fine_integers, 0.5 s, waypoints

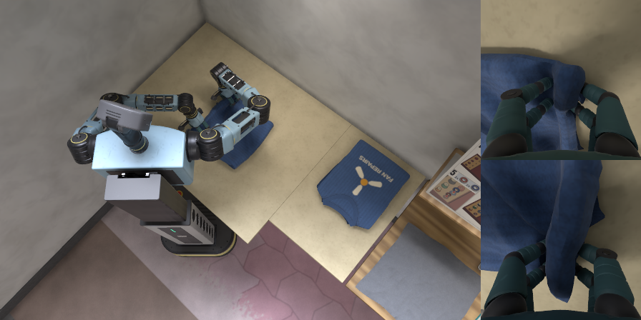R 469 -258 17, -12 -13 -99, 69 71 -17, 11, tips 18 -15 128, 19 12 128, -19 13 128, -19 -14 128. L 321 -112 18, -12 -12 -98, 69 71 -17, 22, tips 18 19 130, 19 -19 130, -19 -19 130, -19 17 129. Base. Camera -432 -468 1700, 33 9 -94, 1 -100 -9
46869,-25803,1688,-11546,-28427,2482,1128,1847,-1503,12845,1857,1245,12843,-1857,1325,12841,-1857,-1427,12843,32062,-11216,1791,-11549,-28411,2487,2185,1828,1935,13015,1857,-1871,12997,-1857,-1949,13039,-1857,1735,12933,0,0,0

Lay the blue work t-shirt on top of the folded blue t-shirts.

46582,-26220,1321,-11435,-28193,3031,0,1847,-321,12373,1857,-714,11865,-1857,-684,11877,-1857,657,11843,31747,-11508,1308,-11484,-28206,3033,0,1826,-484,11875,1857,1757,10976,-1857,1732,11003,-1857,-1688,11106,3,4,-3
